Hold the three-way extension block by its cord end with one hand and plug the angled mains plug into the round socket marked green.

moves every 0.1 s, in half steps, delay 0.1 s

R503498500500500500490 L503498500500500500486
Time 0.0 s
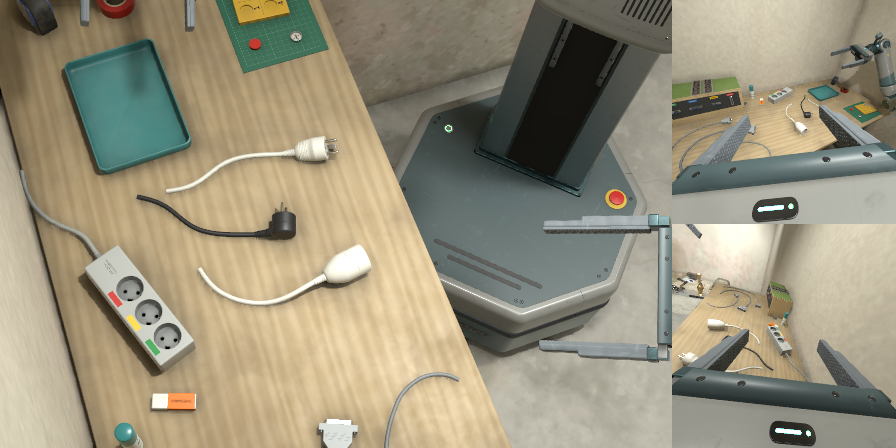C566 R440782445505530405403479488128e490822535 L568769350409539514506479597128e674812360

R505504493503500497500 L498498501503500500500
R509514482506500495489 L490500503507498499487
R517536461515500490500 L475504507517496499500
R525560436525502483490 L458506511527494499486
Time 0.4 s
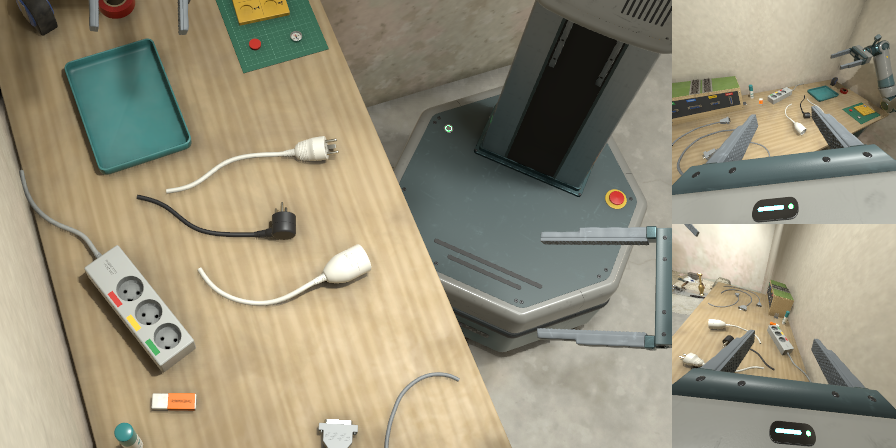C566 R441784442506533406402482487107e489822535 L566769350409539515505475597101e672812360

R532578415534502478500 L444508514537492498500
R537590403538502474490 L435510514542490497486
R547592400543504473500 L430510515546488496500
R561592404545504476489e449464469 L429510517546488496489
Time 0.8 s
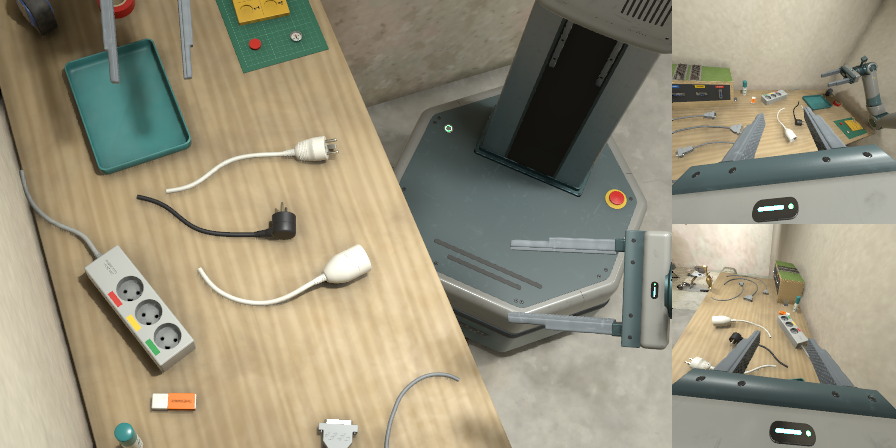C566 R445796429510547412401496486087e486819534 L557771352409537518501457590073e666813361

R581582419546506483500e451464468 L430510515547488498500
R603568437546508491496e454462468 L430510515546488499500
R625548460544508500500e455460473 L430510515546490496500
R639530480540508508500e454456468 L429508517546490496500
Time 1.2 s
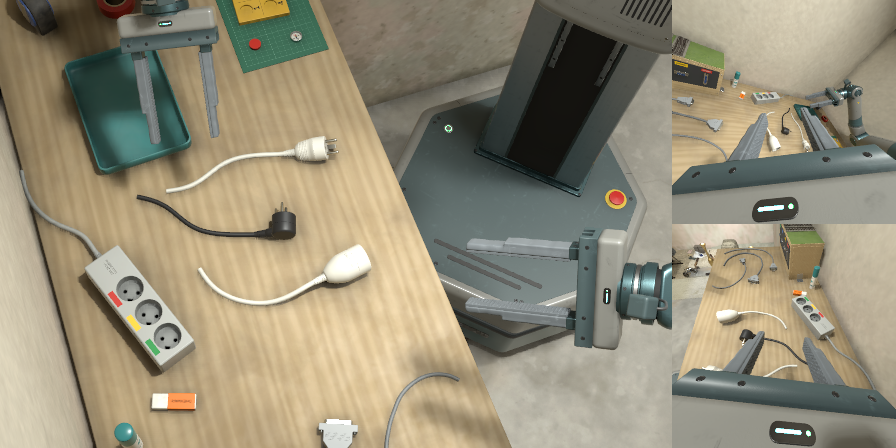C566 R458810416513567427401509490072e478813530 L545773355408534522494435576062e656816363

R642524491540508514500e449456456 L430508515544490498500
R637528492537508517500e449460431 L432508514544488498500
R615550486531506516500 L443508513537490498500
R590576481522504511500 L456506510529492497500
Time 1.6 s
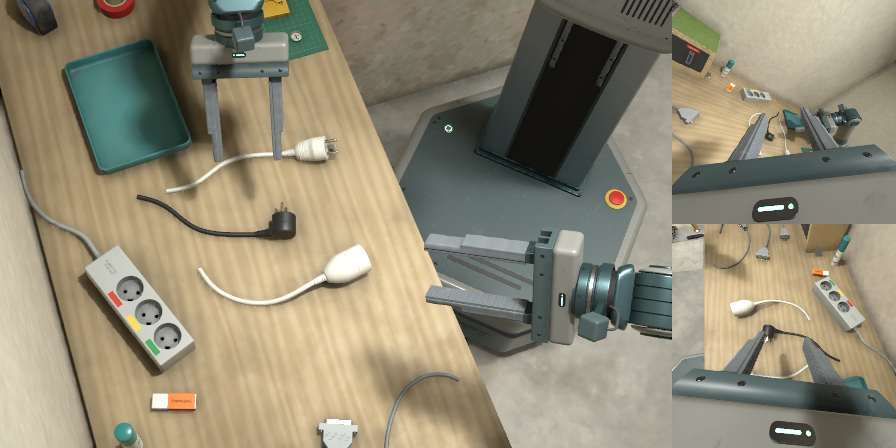C566 R482816412503583445400502497072e469806520 L532775357408530525488417554062e643818368

R562584481513502507500 L472502507517494499500
R540574486
R524548491
L503498503501500502500
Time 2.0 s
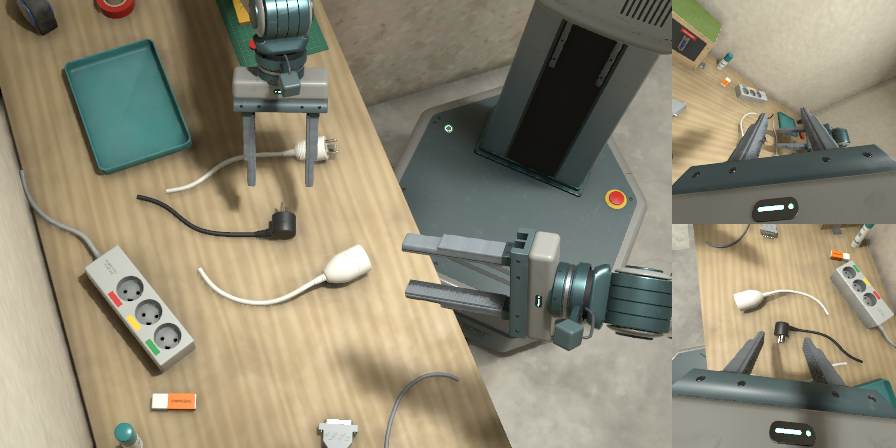C566 R489828410500587450400499498072e471810515 L528775358407529525486413547062e640819369

R507510499
hold
R503500500
hold
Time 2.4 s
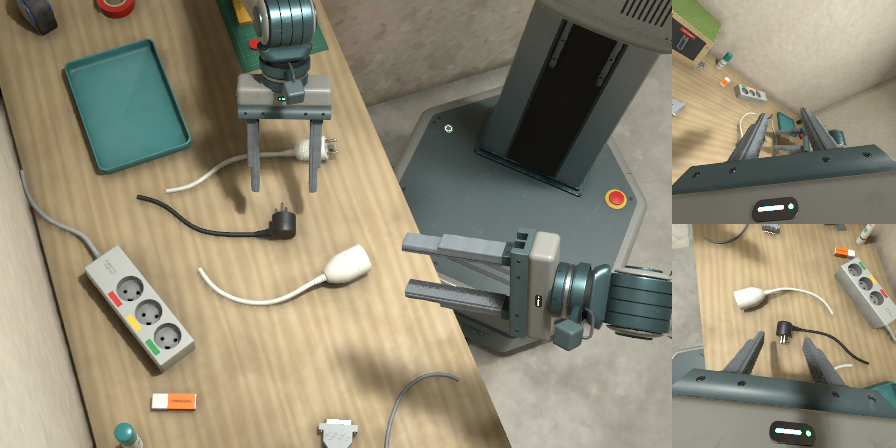C566 R490830409501587450400499498072e472812515 L528775358407528525486413547062e640819370

hold
hold
R503496500 L504496502
R504494502 L507496502
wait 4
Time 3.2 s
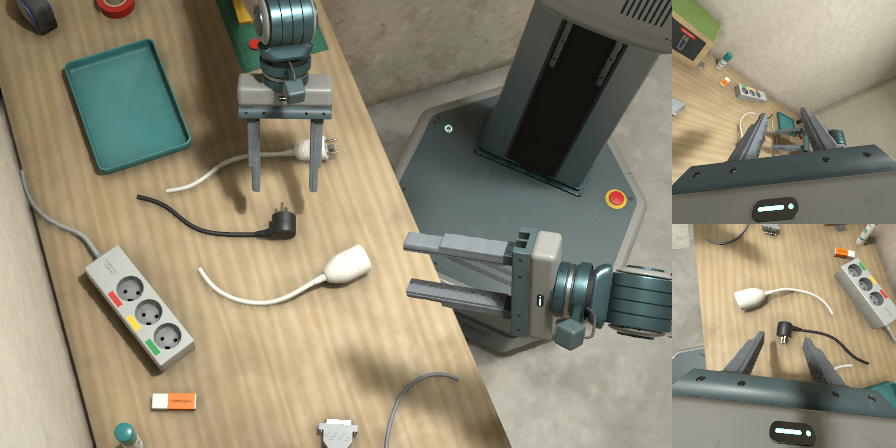C566 R491830409501587450400500498072e472812515 L529775358407528525487413547062e641819369

R500510497500500500495
R502522493500500500489
R501544486
R501556482502500499495
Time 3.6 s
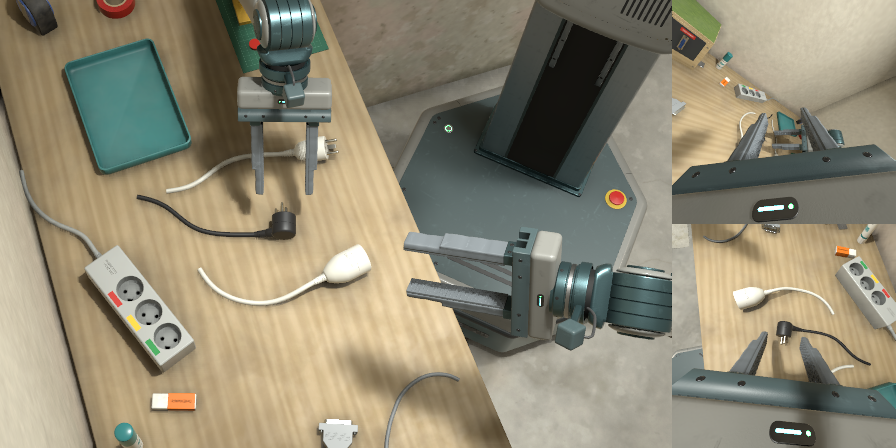C566 R490833408501587450400500498061e473814515 L529775358407528525487413547062e641819369

R501560482
R503558482
R503548485
R503538487
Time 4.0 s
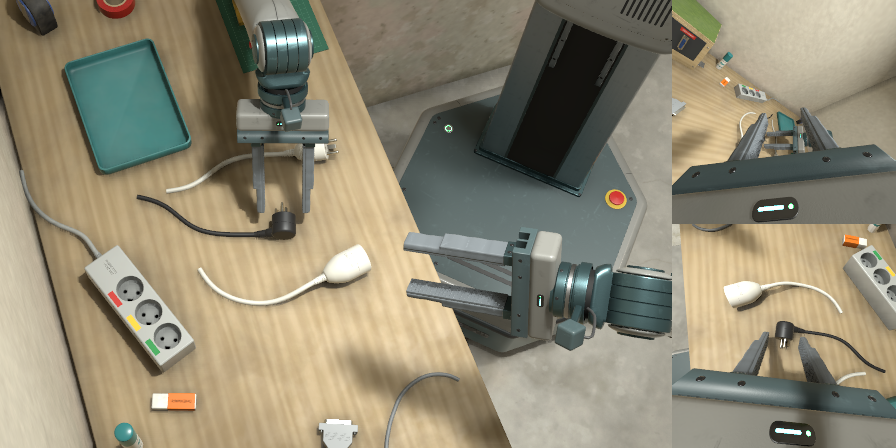C566 R490842405501587451400500498056e476817515 L529775358407528525486413547062e641819369

R504526492
R502516496
hold
R502502499
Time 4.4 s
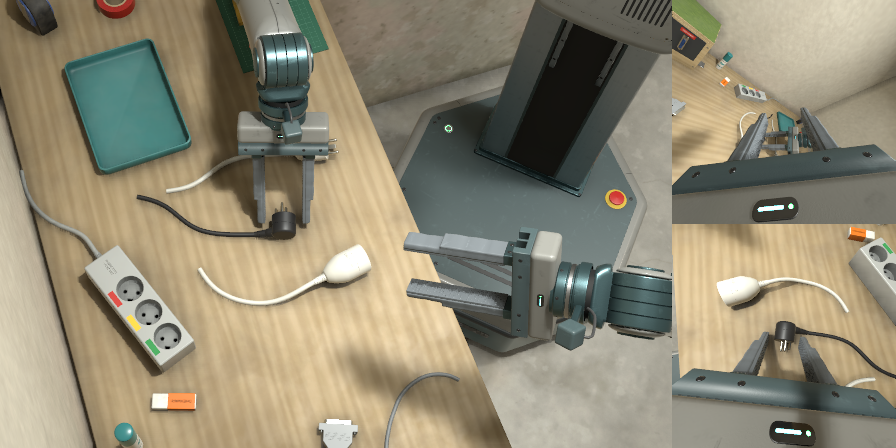C566 R490846404501587451400500498056e478819515 L529775358407528525487413547062e641819369

hold
R503498500500500500460
R503498500500500500460
R503498500500500500460
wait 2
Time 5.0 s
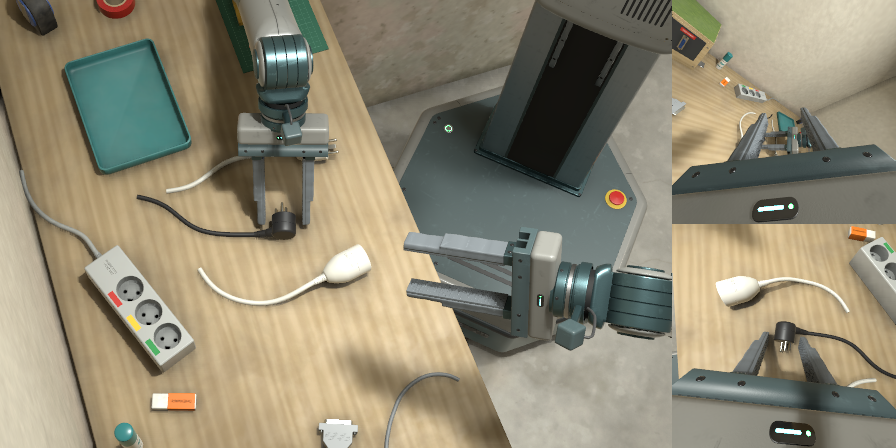C566 R490847403501587451400500498051e479820515 L529775358407528525487413547062e641819369

R501496502498500501464
hold
hold
hold
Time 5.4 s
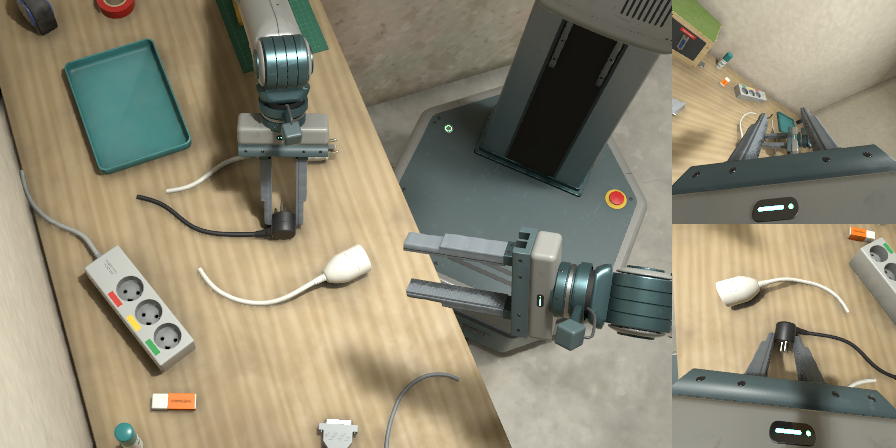C566 R490847403501587450400500498035e479820515 L529775358407528525487413547062e641819369

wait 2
R504492502
R504484502
R503466500
R501446502
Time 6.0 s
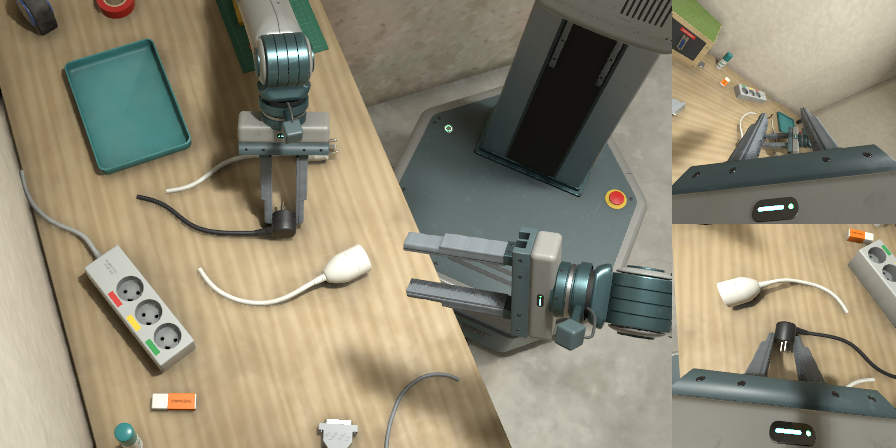C566 R490845404501587450400500498035e478819515 L529775358407528525487413547062e641819369

R501420502e473478463
R502400499e465470451
R505382491496498495500e463466442
R506374479493496488500
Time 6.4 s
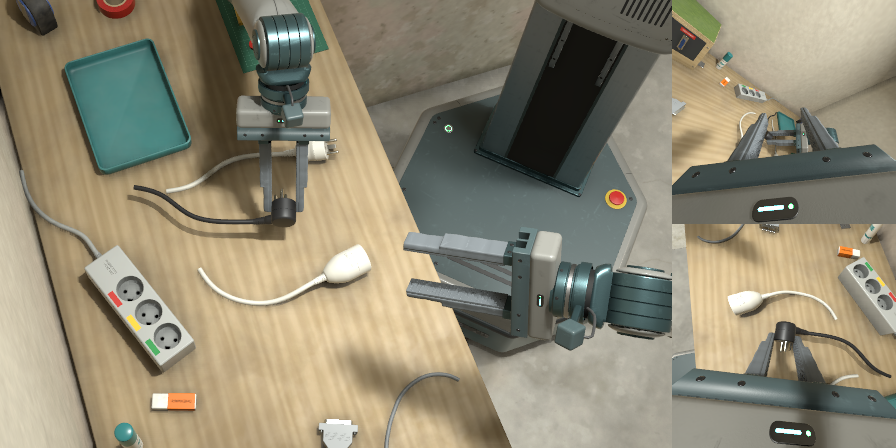C566 R490833403501587450400500498035e474816511 L529775358407528525487413547062e641819369

R511378463484492480500
R512388449479488474500
R516404438475484469500
R517416435471484467500 L500498503
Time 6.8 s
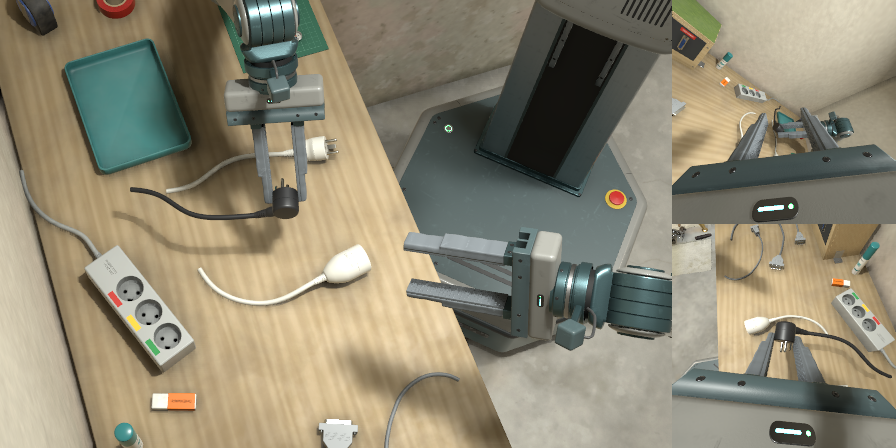C566 R492812396515580442401513492035e469811500 L529775358407528525487413547062e641819370

R517428432469484466500 L493500503e485500504
R517434435469486466500 L479504506e476502509
R514436435469486466500 L457510514
R514438435471486467500e530532445 L435518519
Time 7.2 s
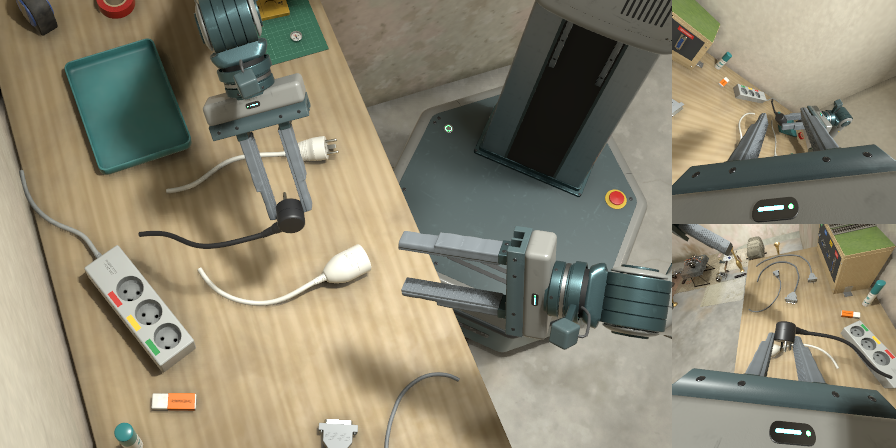C566 R494803386533567434406527481035e471813495 L527776359407528525487413547062e639819370

R514440437471486467500e532532441 L422522522
R515444442473486470500 L420524521
R512454454477490475500 L434520520
R509466467483492483500 L453514515
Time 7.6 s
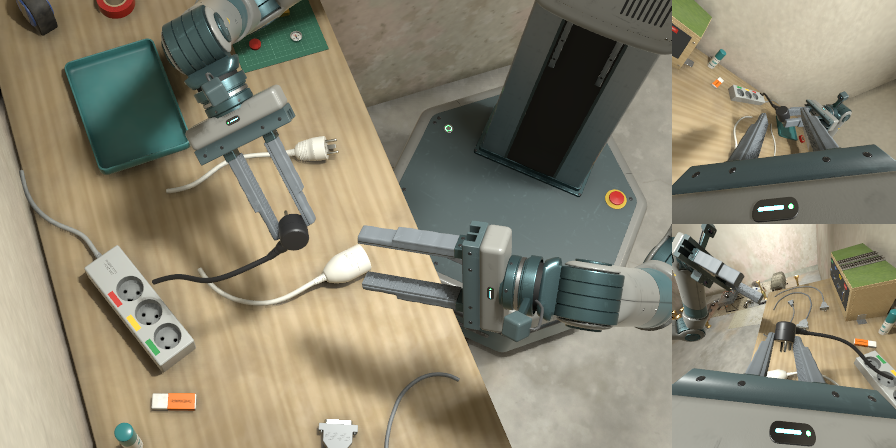C566 R495794376549549428414540468035e475818487 L514780362407528526487413547062e631820373

R508478481491496489500 L475506510
hold
hold
hold
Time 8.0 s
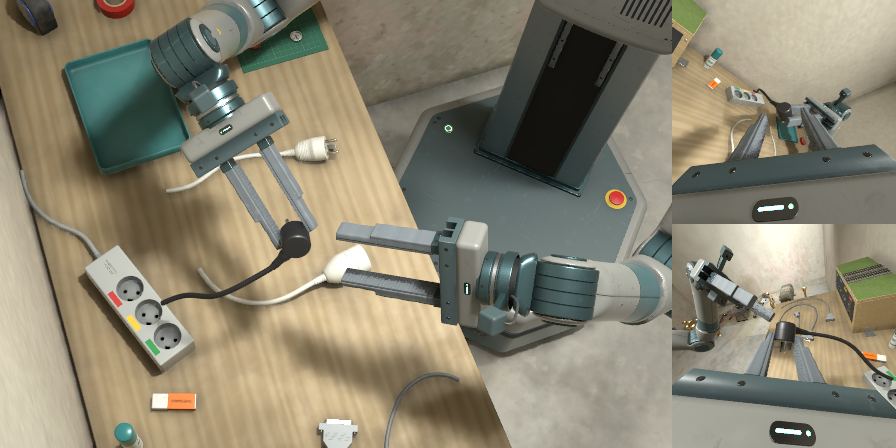C566 R496790373554542427417543464035e477819482 L509781363407528525487413547062e627820375

hold
L491500505500500500497
R501498502498500501500 L479504506500500500493
L462510510
L450516515498502501497
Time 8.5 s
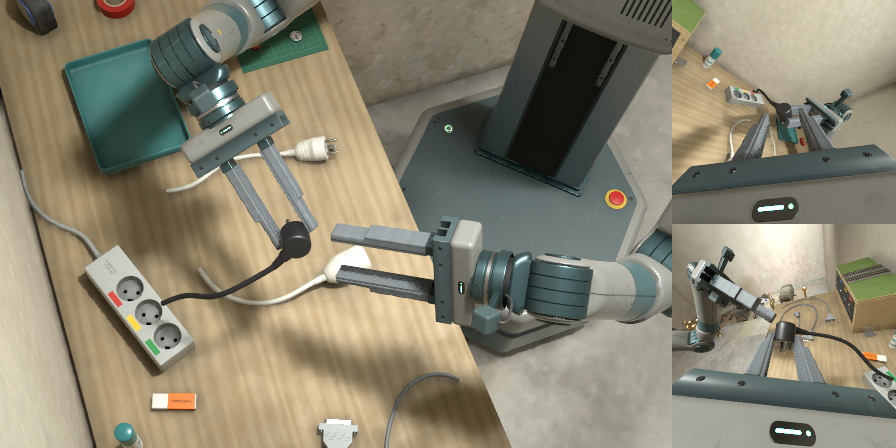C566 R496790372554541427417543464035e477820482 L506782364407528525487413547055e625819376

L447518514
R504496502 L450514515
L459512513
L468508511
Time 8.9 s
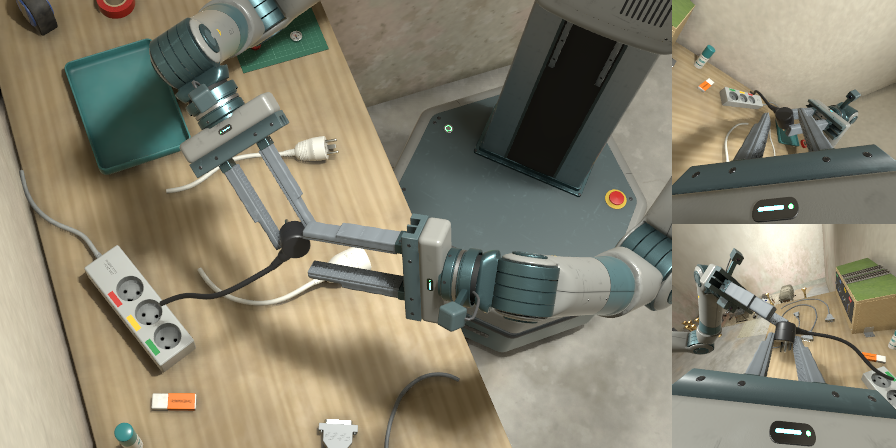C566 R496790373554541426417543464035e477820482 L497785367408528526487413548052e620818378

L478504508
L487502506
L493500503
hold
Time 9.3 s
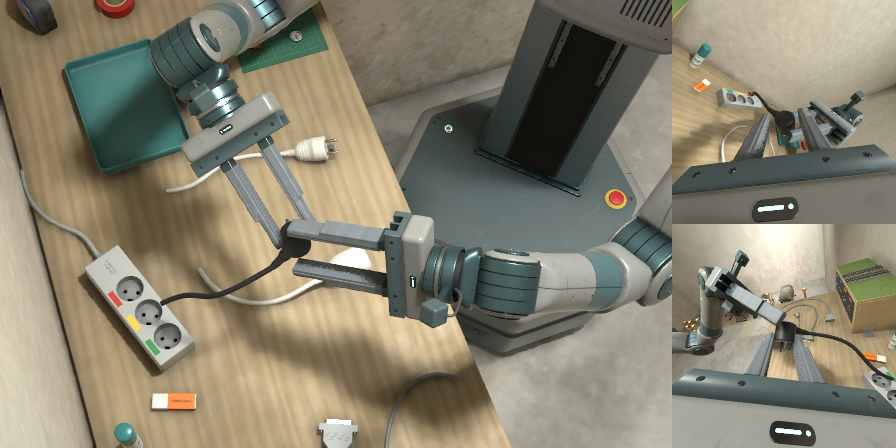C566 R496790373554541427417543464035e477820482 L494786367408528526487413548052e618818379

L501498502
L503498503500500500460
L504498502500500500460
L504498502500500500460
